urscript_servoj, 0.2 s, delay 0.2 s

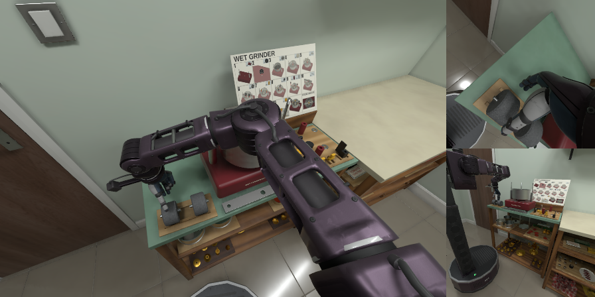R joints 93 -4 -107 87 85 -78 76, 402 127 907, -45 -24 -86, 85 19 -50, 79, tips 13 -7 104, 20 85 105, 6 85 105, -9 34 55, -18 32 50. Torso joints 668. Base. Head -8 46. Camera 131 -11 1390, 69 -10 -72, -14 -99 0
servoj([1.6157, -0.0759, -1.8645, 1.5188, 1.4809, -1.3624, 1.3192])
rq_move(5)
set_thumb([0.013, -0.007, 0.104])
set_index([0.020, 0.085, 0.105])
set_middle([0.006, 0.085, 0.105])
set_ring([-0.009, 0.034, 0.055])
set_little([-0.018, 0.032, 0.050])
set_torso([0.668])
set_base([0.000, 0.000, 0.0000])
set_head([-0.1381, 0.8025])

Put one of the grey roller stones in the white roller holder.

servoj([1.5046, -0.0565, -1.8513, 1.5768, 1.3569, -1.3920, 1.3915])
set_thumb([0.013, -0.007, 0.105])
set_little([-0.018, 0.032, 0.049])
set_torso([0.664])
